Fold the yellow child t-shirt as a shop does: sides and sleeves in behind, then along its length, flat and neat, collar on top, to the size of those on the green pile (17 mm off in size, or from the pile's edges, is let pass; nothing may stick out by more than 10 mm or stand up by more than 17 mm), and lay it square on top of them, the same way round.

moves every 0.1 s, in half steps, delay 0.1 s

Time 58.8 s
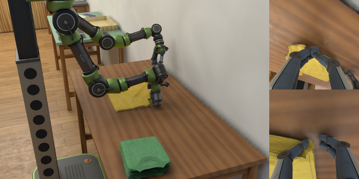C525 R526715654500600500531500405027t500477646i512521647m488521646e448667616 L533689740481598494564507423000t500499643i512503643m488495647e449642733

L476488494504500490500
L474486495504500490500
L473486494504500490500
L471484492502500489500
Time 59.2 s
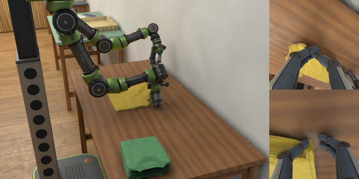C525 R526715654500600500531500405027t500477646i512521647m488521646e448667616 L531687739486599496564506423000t500499643i512503643m488495647e445647732

L470484491504500487500
L469484492505500486500
L466484493505500486500
L464486491505500483500
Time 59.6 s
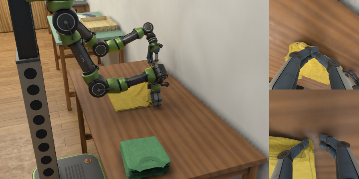C525 R526715654500600500531500405027t500477646i512521647m488521646e448667616 L526685738494600498564503424000t500498643i512503643m488495647e437654729

L463486490507500481500
L460486490506500479500
L460486490508500474500
L460490490508500474500
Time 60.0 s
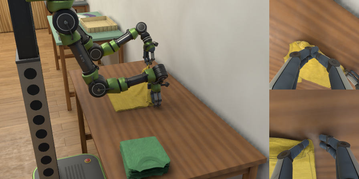C525 R526715654500600500531500405027t500477646i512521647m488521646e448667616 L521683737503600501565499424000t500498643i512503643m488495647e430658727

L459494489509500473500
L457496490509500473500
L456500489510500471500
L456504489509500470500
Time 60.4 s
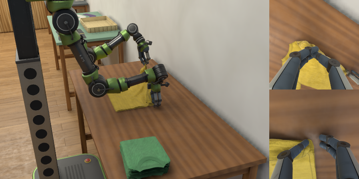C525 R526715654500600500531500405027t500477646i512521647m488521646e448667616 L514681735520598507564492423000t500498643i512503643m488495647e415666723

L454510487509500470500
L453516486509500470500
L453520486509500470500
L453526486510500471500
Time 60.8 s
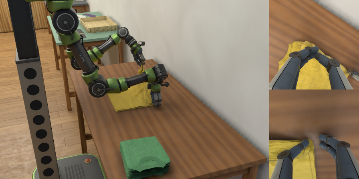C525 R526715654500600500531500405027t500477646i512521647m488521646e448667616 L507683733536592512562486423000t500498643i512503643m488495647e399671718

L453528486510500471500
L453532486510500471500
L453534486509500470500
L453536486509500470500
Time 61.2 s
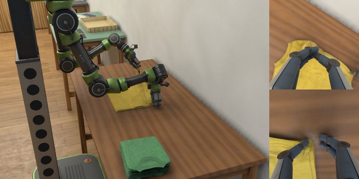C525 R526715654500600500531500405027t500477646i512521647m488521646e448667616 L500688731551585517559480422000t500498643i512503643m488495647e381672713

L453538486509500470500
L454538487509500476500
L456538486508500480500
L457536487507502484500
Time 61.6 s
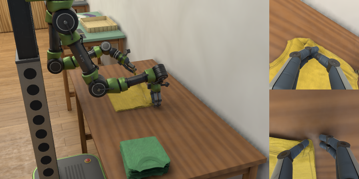C525 R526715654500600500531500405027t500477646i512521647m488521646e448667616 L494694729563575521556475421000t500498643i512503643m488495647e365670709

L460536487505502486500
L461534488505502489500
L461534488505500489500
L464532488505500489500
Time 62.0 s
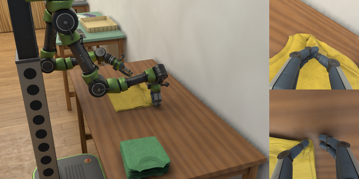C525 R526715654500600500531500405027t500477646i512521647m488521646e448667616 L488699727568570522553474419000t500498643i512503643m488495647e357668707

L464532488505500489500
L466530490504502490500
L469528490504502490500
L470526491505502491500
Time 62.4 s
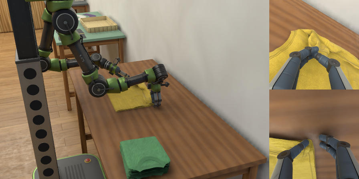C525 R526715654500600500531500405027t500477646i512521647m488521646e448667616 L482705725573564524551473418000t500498643i512503643m488495647e348665705

L473524491505500491500
L473524491504500493500
L477522492503500491500
L477520492
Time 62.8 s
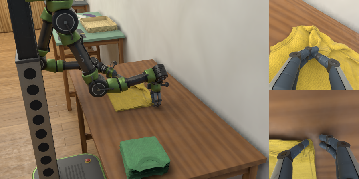C525 R526715654500600500531500405027t500477646i512521647m488521646e448667616 L478708724575561525549473417000t500498643i512503643m488495647e345664704

L480516495503502494500
L486512495
hold
L496502499501500499500
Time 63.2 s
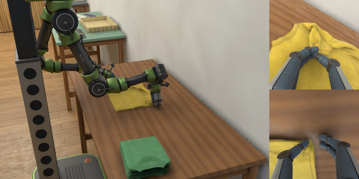C525 R526715654500600500531500405027t500477646i512521647m488521646e448667616 L475711723578558525548472417000t500498643i512503643m488495647e342662704

hold
hold
hold
L497498497
L496500496
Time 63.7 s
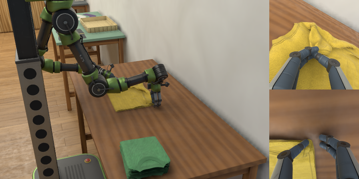C525 R526715654500600500531500405027t500477646i512521647m488521646e448667616 L475712723578557525548472417000t500498643i512503643m488495647e342662704

L496500493
L494500492
L493500490
L493500490
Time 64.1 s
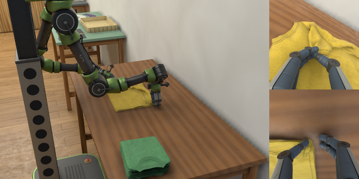C525 R526715654500600500531500405027t500477646i512521647m488521646e448667616 L474712722578558525548472417000t500498643i512503643m488495647e341662704

L494500492
L494500495
Rt500500499 L496500496
hold
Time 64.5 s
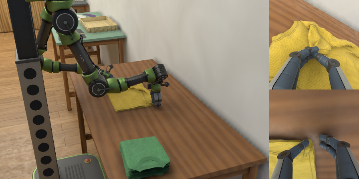C525 R526715654500600500531500405027t500477646i512521647m488521646e448667616 L474712721578557525548472417000t500498643i512503643m488495647e340661705

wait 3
Rt500500501
Lt500475482i500516490m500528484
R500496500 Lt500487491i500506496m500517490
R500492500 Lt500508500i500489502m500499497
R500488500 Lt500520503i500480504m500489499
R497486500 Lt500522503m500486499
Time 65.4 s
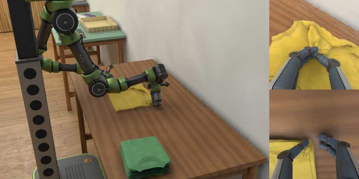C525 R526715654500600500531500405027t500477645i512521647m488521646e448667616 L473712721578557525548472417000t500498642i512501643m488495647e340661705

R497484500 Lt500523504i500483504m500486500
R497484500 Lt500512502m500493501
R497482500 L493498499t500502500m500499500
R497480500 L489496498500500503500t500497500
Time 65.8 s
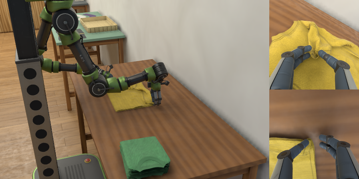C525 R526712654500600500531500405027t500477646i512521647m488521646e448667616 L473712721578557525548472417022t500522646i512484646m488481646e340661705

R496480502 L484494496m500502500
R496480502 L483494495500502506500
R493480502 L481494493500502506500
R492480503 L481492493502504507500
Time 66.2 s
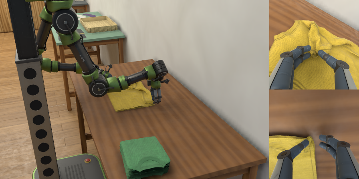C525 R526709654500600500531500405027t500477646i512521647m488521646e449667617 L471711720577559525548473416018t500518645i512483646m488483646e338660705

R490480505 L483488492502504507500
R487480505 L483486492502504510500
R486480506 L486484492500504514500
R485480508 L488482492499506518500
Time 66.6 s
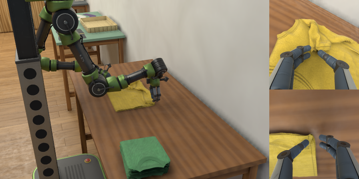C525 R524706655500600500531500405027t500477646i512521647m488521646e448667617 L469710719574562524547476415018t500518645i512483646m488483646e336659705

R485480508 L493478493498506520500
R483482506 L497474494498506523500
R483482506 L498474496498506523500
R482484508 L500472494499506524500
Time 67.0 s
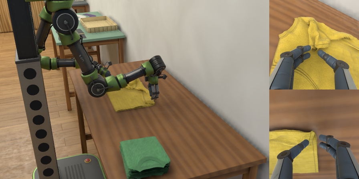C525 R522703656500600500531500405027t500477646i512521647m488521646e447667617 L468707718569569521547480414018t500518645i512483646m488483646e337660705

R482484508 L503472494498506523500
R482486508 L505470494499504521500
R482486508 L507472496498504520500
R482488508 L507472496499504518500
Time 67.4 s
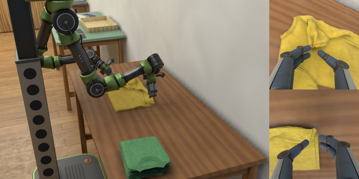C525 R519701657500600500531500405027t500477646i512521647m488521646e445668617 L468702717559579518546486413018t500518645i512483646m488483646e343663706

R485488508 L506474497499504518500
R486488506 L506476497499504516500
R487490505 L506478497498504514500
R489492503 L503482497499504513500
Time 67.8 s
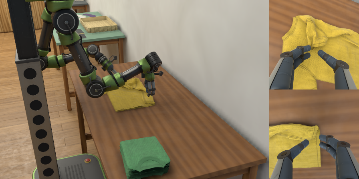C525 R517699658500600500531500405027t500477646i512521647m488521646e444668617 L469699716552584517546489412018t500518645i512483646m488483646e348665707

hold
hold
hold
R497498500
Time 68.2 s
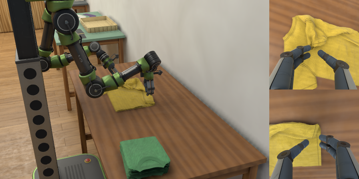C525 R516698659500600500531500405027t500477646i512521647m488521646e443668617 L469697716547587516545492411018t500518645i512483646m488483646e352667708

hold
hold
hold
L500500500
L501500499
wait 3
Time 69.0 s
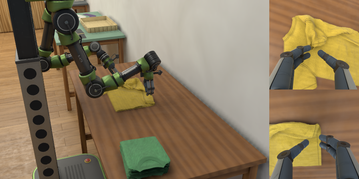C525 R516698659500600500531500405027t500477646i512521647m488521646e443668617 L470697716547587516545492411018t500518645i512483646m488483646e352667708

R496500504 L507500501500500503500t500506500i500494500m500494500
R496502510 L514500505499502507500t500514500i500485500m500485500
R495504514 L524502509498504511500t500522500i500478500m500478500
R495504517 L530502512495504514500t500520500i500479500m500480500
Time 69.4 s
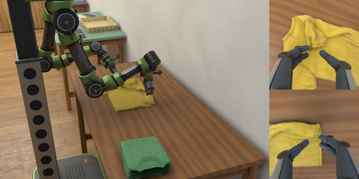C525 R516698660500600500531500405027t500477646i512521647m488521646e443668617 L471697716546588515544492411034t500526646i512475647m488475647e354667708

R493506519 L533504515495504517500
R492506520 L536504514496504519500i500493500m500493500
R491508522 L536506514496506519500
R489508523 L537508516496506521500
